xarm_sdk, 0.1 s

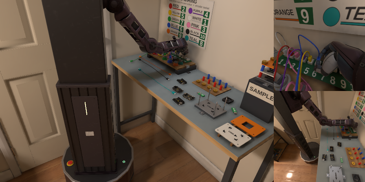R 391 -605 871, 57 30 -76, 49 -87 2, 4, tips 14 27 90, 15 48 92, 5 38 53, -9 37 46, -19 35 43. Base. Camera -1058 -228 1446, 85 -4 -53, -4 -100 1
arm.set_servo_cartesian([391.1, -604.6, 871.5, 178.5, -40.5, 30.1])
arm.set_gripper_position(37)
arm.move_thumb(14.4, 26.8, 89.9)
arm.move_index(15.5, 48.1, 91.8)
arm.move_middle(5.3, 37.7, 52.7)
arm.move_ring(-9.0, 36.7, 46.5)
arm.move_little(-18.6, 35.2, 42.7)
base.move(0.0, 0.0, 0.0)

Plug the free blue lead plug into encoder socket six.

arm.set_servo_cartesian([391.9, -604.3, 866.8, 178.5, -39.0, 33.1])
arm.set_gripper_position(0)
arm.move_thumb(16.4, 40.8, 83.0)
arm.move_index(18.5, 35.1, 83.8)
arm.move_middle(5.3, 37.7, 52.6)
arm.move_ring(-9.1, 36.8, 46.2)
arm.move_little(-18.7, 35.1, 43.0)
base.move(-0.1, 0.1, 0.0)
